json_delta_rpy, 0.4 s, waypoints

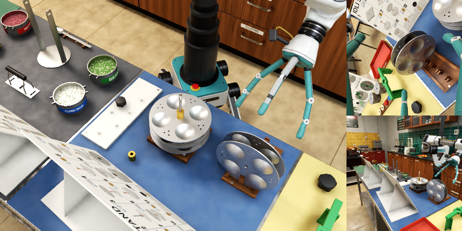R 775 -130 200, 51 -63 -58, -37 45 -81, 175, tips 0 -96 199, 83 48 199, -83 49 199. Base. Camera 1222 -485 879, -59 17 -79, 28 96 0

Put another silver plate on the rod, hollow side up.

{"arm": {"position": {"x": 22.5, "y": -11.3, "z": -94.8}, "rotation": {"roll": -25.3, "pitch": -19.1, "yaw": 5.0}, "index": {"index_x": -0.1, "index_y": 0.1, "index_z": 0.0}, "middle": {"middle_x": 0.2, "middle_y": -0.8, "middle_z": -0.5}}}
